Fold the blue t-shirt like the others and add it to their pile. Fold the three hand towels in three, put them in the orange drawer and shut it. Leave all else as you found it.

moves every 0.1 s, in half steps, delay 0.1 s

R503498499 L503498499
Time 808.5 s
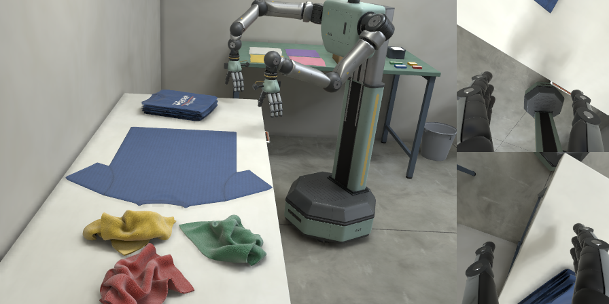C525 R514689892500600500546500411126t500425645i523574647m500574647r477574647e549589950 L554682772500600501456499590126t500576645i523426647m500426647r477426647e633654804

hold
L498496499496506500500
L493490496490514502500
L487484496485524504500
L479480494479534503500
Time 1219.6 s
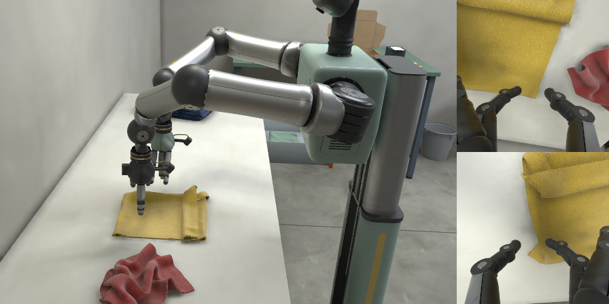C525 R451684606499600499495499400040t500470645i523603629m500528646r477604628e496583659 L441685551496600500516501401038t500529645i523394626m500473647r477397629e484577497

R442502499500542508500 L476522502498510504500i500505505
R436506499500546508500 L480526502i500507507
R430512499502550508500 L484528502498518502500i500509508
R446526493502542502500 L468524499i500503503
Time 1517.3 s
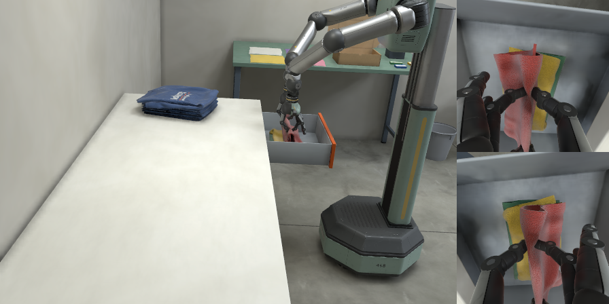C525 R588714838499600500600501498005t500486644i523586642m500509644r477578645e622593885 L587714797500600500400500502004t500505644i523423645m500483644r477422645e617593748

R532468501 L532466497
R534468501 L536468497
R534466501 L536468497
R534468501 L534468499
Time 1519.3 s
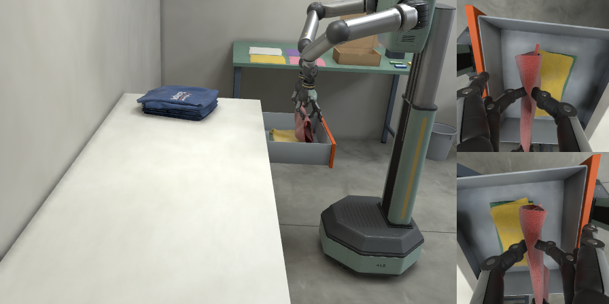C525 R604698838499600500600501498005t500486644i523586642m500509644r477578645e621584896 L603698797500600500400500502004t500505644i523423645m500483644r477422645e616584736

hold
hold
hold
hold
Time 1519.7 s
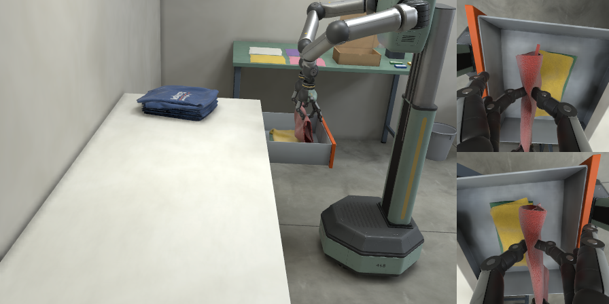C525 R604698838499600500600501498005t500486644i523586642m500509644r477578645e621584896 L603698797500600500400500502004t500505644i523423645m500483644r477422645e616584736

R502504502 L502504500
R502510502 L502510500
R500516500 L500516498
R498518500 L498518498
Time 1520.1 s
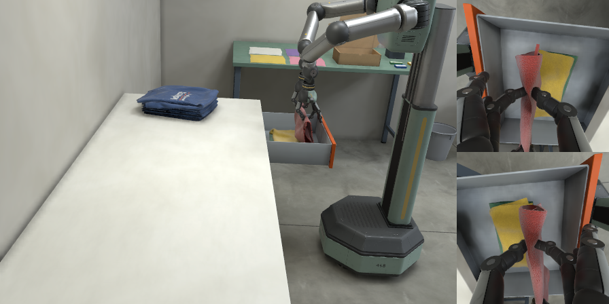C525 R604699838499600500600501498005t500486644i523586642m500509644r477578645e622585896 L603699797500600500400500502004t500505644i523423645m500483644r477422645e616584737

R496522502 L496522498
R494524502e497510480 L494524498
R488526502e497510478 L488526498
R482522501e499514480 L482524499
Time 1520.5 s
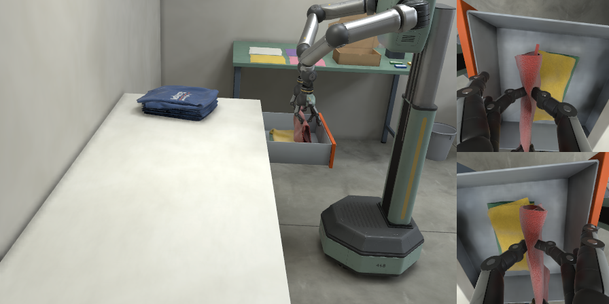C525 R603704838500600500600500498005t500486644i523586642m500509644r477578645e622587894 L602704797500600500400500502004t500505644i523423645m500483644r477422645e617587738

R476520503e499514482 L476520501
R472516503e499514482 L472516499
R470512503 L470512499
R468510503 L468510499
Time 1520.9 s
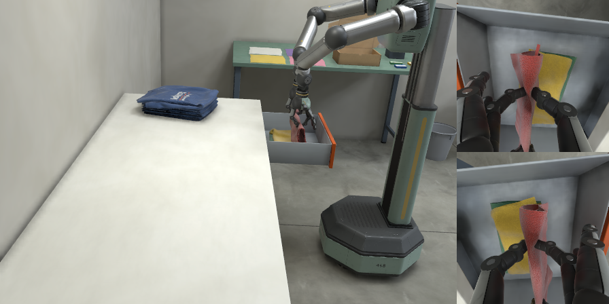C525 R597709838500600500600500498005t500486644i523586642m500509644r477578645e621589891 L596709797500600500400500502004t500505644i523423645m500483644r477422645e617590741

R468510503 L470512499
R470512503 L470514499
R472516503 L470514499500502502500
R472518503500500502500 L470516499
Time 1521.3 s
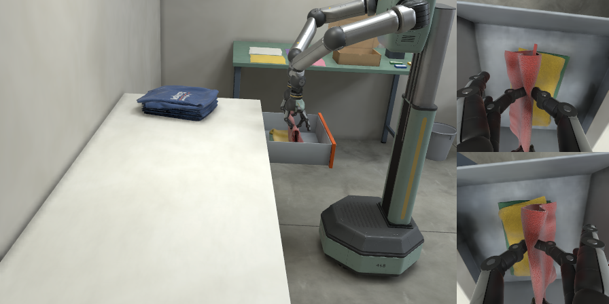C525 R590711838500600500600500498005t500486644i523586642m500509644r477578645e621591887 L589711797500600500400500502004t500505644i523423645m500483644r477422645e617591745

R472518501 L474518499500500502500
R474518503 L476520499500500504500
R476520503500500504500 L476520499
R476522503 L476522499
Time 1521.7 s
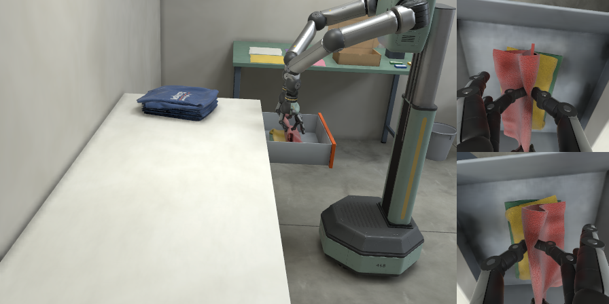C525 R584716838499600500600501498005t500486644i523586642m500509644r477578645e622594882 L583716797498600500400498502004t500505644i523423645m500483644r477422645e617594749

R478524503 L478524499498500502500
R480526503500502502500 L480526499498500504500
R484526503500502504500 L484526499500500504500
R490524502500500504500 L490524498
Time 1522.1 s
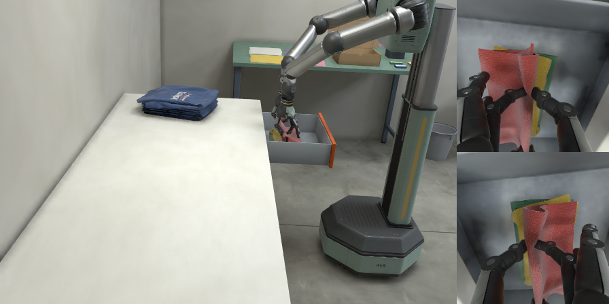C525 R579721838497600500600503498005t500486644i523586642m500509644r477578645e623598877 L578721798497600500400497502004t500505644i523423645m500483644r477422645e618598755

R494522502 L494522498500500504500
R496518502502500504500 L498520498
R500514502 L500516498
R500510502500500502500 L498510498
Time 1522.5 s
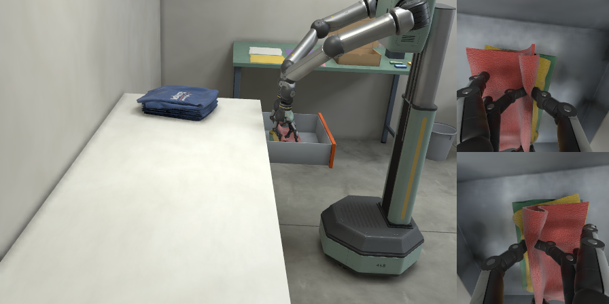C525 R578726838495600500600505498005t500486644i523586642m500508644r477578645e625603872 L577726798496600500400496502004t500505644i523423645m500483644r477422645e620603759

hold
hold
hold
R498500504t500521489i500504497m500471483r500502499 L500500498500500502500t500479487i500497499m500532484r500498499
R496500504t500508496i500508494m500489494r500511495 L496500498t500496495i500488494m500516494r500489494
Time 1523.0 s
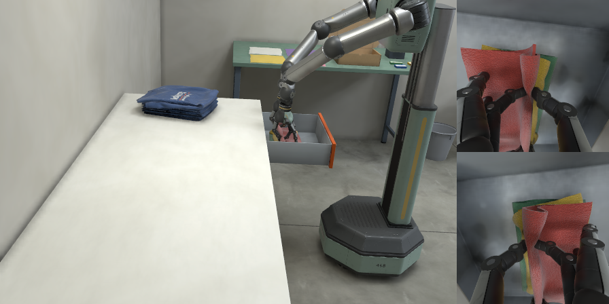C525 R577727838495600500600505498005t500486644i523586642m500508644r477578645e625604872 L576727798495600500400495502004t500505644i523423645m500483644r477422645e621603760

R494500502t500492500i500514489m500510501r500519490 L494500498t500516500i500479487m500497501r500483490
R494498502500500502500t500486501i500513490m500518503r500518489 L494498498t500523500i500481488m500489502r500481488
R494498502t500485501m500520503r500515488 L494498498t500523500i500487491m500487502r500484489
R494498500t500487501m500517502 L494498500500502502500t500518500i500492494m500489502
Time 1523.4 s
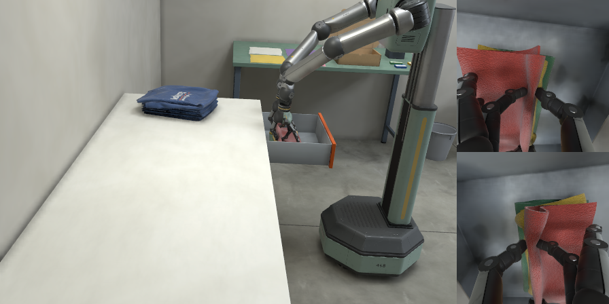C525 R576727839495600500600505498018t500481644i523593637m500516645r477593637e626604870 L575728798495600500400495502016t500516644i523405635m500482645r477408637e621604761

R494500498t500495500i500504496m500506500r500506495 L494500502t500507500m500496501
R494498498500500502500t500499500m500500499r500503498 L494500500500500502500t500501500r500498498
R496498500m500497500 L494498500m500501500
R496498500 L494498500
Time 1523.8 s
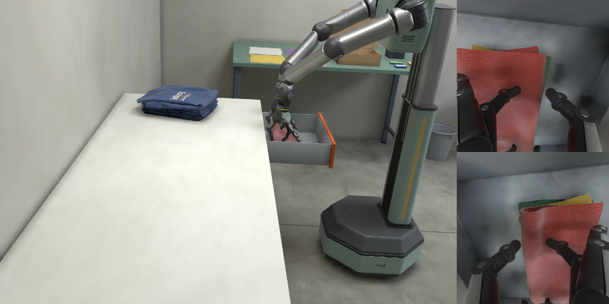C525 R574728839494600500600506498041t500470645i523595635m500529646r477603629e626605868 L572728797494600500400494502040t500530645i523399630m500472647r477398630e622605763

R496498500 L496498502
R496496502500500502500 L496496500500500502500
R500492502i500505496 L500492498
R504484502 L506484498
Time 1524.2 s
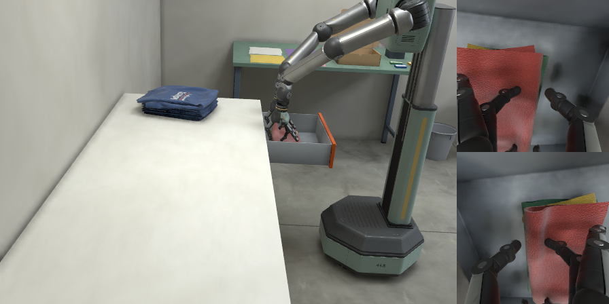C525 R572728839493600500600507498039t500471645i523595636m500527647r477603629e626605868 L571728798493600500400493502039t500529645i523399630m500472647r477398629e622605764

R510474500 L510474500
R512466500500500502500i500504497 L512464500500500502500
R516460501i500504496 L516458499500500502500
R518452501500500502500 L518452499500500502500
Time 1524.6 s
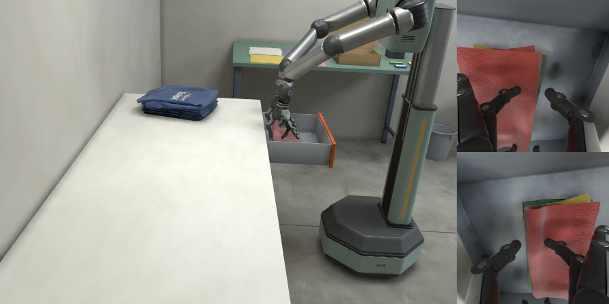C525 R573723839492600500600508498039t500471645i523599632m500527647r477602629e624601873 L572723798492600500400492502039t500529645i523399630m500473647r477398629e620601759

R520450499500500502500 L522450501500500502500
R524448499500500502500 L524450501500500502500
R528448499500500502500 L526450501500500502500
R528450497500500502500e491462528 L528448499500500502500e493464472
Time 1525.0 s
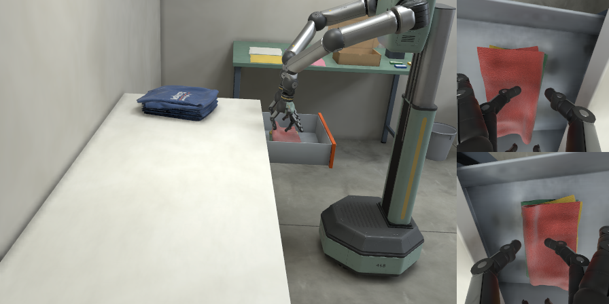C525 R577713839490600500600510498039t500471645i523602629m500527647r477602629e621593883 L576713798490600500400490502039t500529645i523399630m500473647r477398629e617593750

R530452497500500502500 L532450499500500502500e493464472
R532452497500500502500 L534452501500500502500
R534454499500500502500 L534454501500500504500
R536456499500500502500 L534456499
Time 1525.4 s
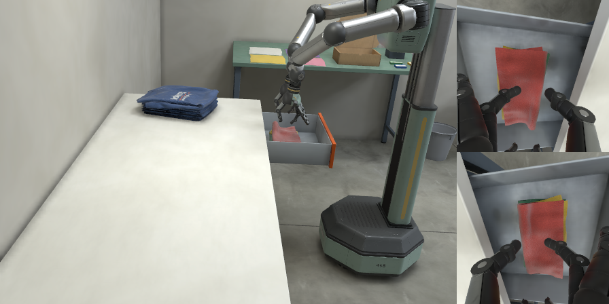C525 R584702838488599500599512498039t500471645i523602629m500527647r477602629e620585890 L582702798488599500401488502039t500529645i523399630m500473647r477398629e615585742

R536462501500500502500 L538462499500500502500
R536466505500500502500 L538466497500500502500
R540470506500500502500 L540472494500500502500
R542474510500500502500 L542474490500500502500
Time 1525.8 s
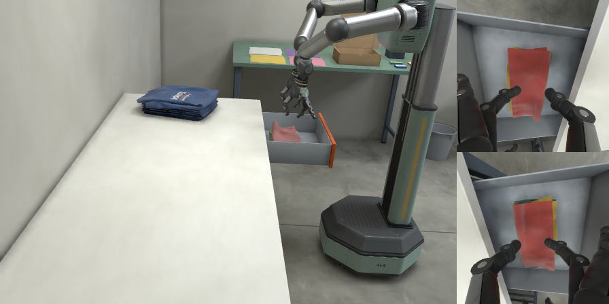C525 R591694838486599500599514498039t500471645i523602629m500527647r477602629e620580896 L590694797486599501401486502039t500529645i523399630m500473647r477398629e615581736

R546478510500500504500 L546476486500500502500
R544480512 L543480484500500504500
R542484512500500502500 L541484484
R537488513500500502500 L538488487
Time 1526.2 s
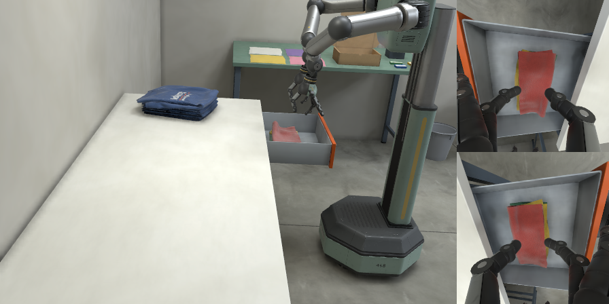C525 R600689840484599500599516498039t500471645i523602629m500527647r477602629e622578902 L599689794484599501401483502039t500529645i523399630m500473647r477397629e617578731

R528492509 L528492489
R520494507 L520496491498500502500
R512496504 L512498496
R506498502 L506498500500500500500
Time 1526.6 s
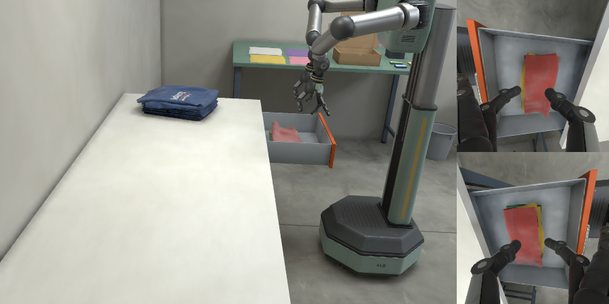C525 R606687842483598500598517498039t500471645i523602629m500527647r477602629e623577905 L605687792482598500402482502039t500529645i523399630m500473647r477397629e618578727

hold
hold
R506500500498504502500 L504498498498500500500t500501500m500498499
R508500502496508502500e502498506 L504498498496502500500t500505500m500495499
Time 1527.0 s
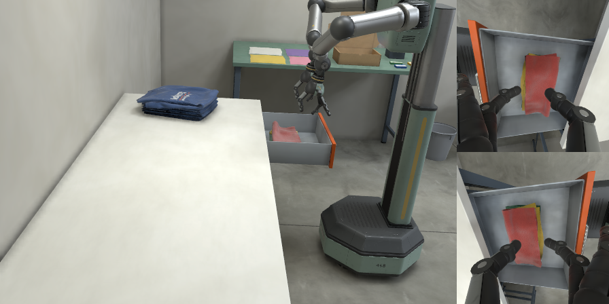C525 R607687843483599500598517498039t500471645i523602629m500527647r477602629e623577905 L605687792483598500402483502039t500529645i523399630m500473647r477397629e618578727

R512498504494512504500 L504496498496504500500t500508500m500491500
R512498504490514506500 L504494498494504502500t500511500m500489500
R518500503488518506500 L508494496492504502500t500512500m500488500
R520500505486522507500 L508494496492504502500t500513500m500488500
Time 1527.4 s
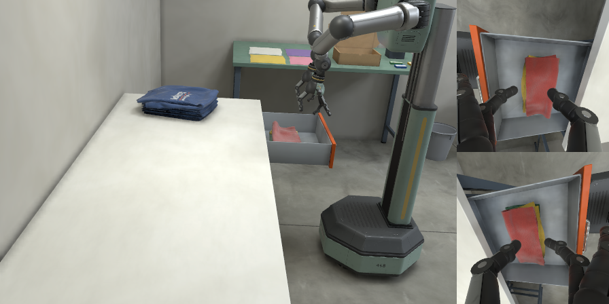C525 R609687843480598497597520489039t500471645i523602629m500527647r477602629e624577908 L605687791482598498402482505052t500535645i523399630m500465647r477397629e617577729

R524502505482528509500 L508494494490506502500t500513500m500488500
R528502505482530509500 L510492490488508502500t500513500m500488500
R528502505482530509500 L510492490488506502500t500513500m500488500e491488524
R528502505480530511500 L510492488488506502500t500514500m500488500
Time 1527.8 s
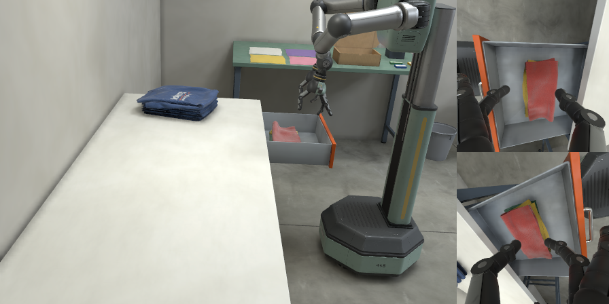C525 R614688844472595489591523465039t500471645i523602629m500527647r477602629e631582918 L607685789480597490403481511083t500551645i523399630m500450647r477397629e615575734

R530504505480530511500 L511490486488508502500t500513500m500488500
R532504505482530511500 L511490486488508502500t500513500m500488500
R532504503482530511500 L511492484488506502500t500513500m500488500e493488520
R532504501480530511500 L511492482488506502500t500512500m500489500e493482526
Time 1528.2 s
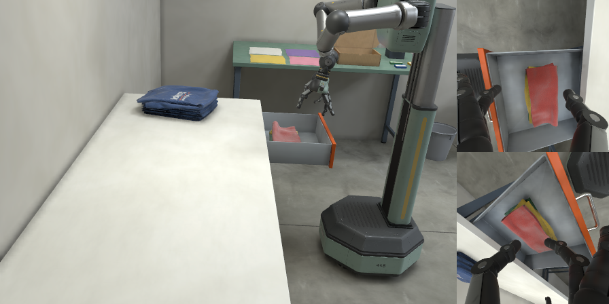C525 R619688845463592484580523445039t500471645i523602629m500527647r477602629e636587925 L609684786477596484404480517109t500564645i523399630m500437647r477397629e614574737

R530506501480530511500 L511490482488508502500e493478528
R530506501480530511500 L511490482488506502500e495482528
R530504501482526509500e535524525 L511490484488506500500e495484524
R526502499484522509500e533528515 L509490484490506500500e497484522
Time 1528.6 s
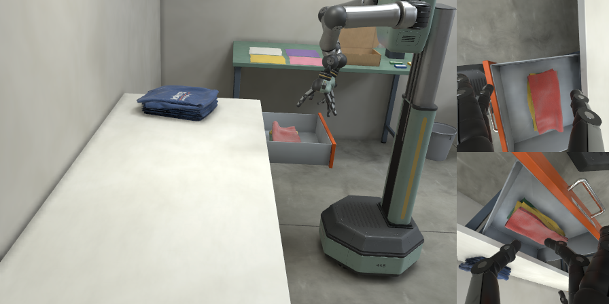C525 R625690845453586482563518424039t500471645i523602629m500527647r477602629e645594932 L611682782475594477405480524126t500575645i523399630m500426647r477397629e613570743

R524502499484522509500e524532503 L509492484492506502500e497484522
R522504499486522509500e514540489 L509494484492504502500e497488520
R520504499486520511500e507550476 L507492484492504502500e497488520
R520504497486520511500e507562464 L507492484492504502500e499488520
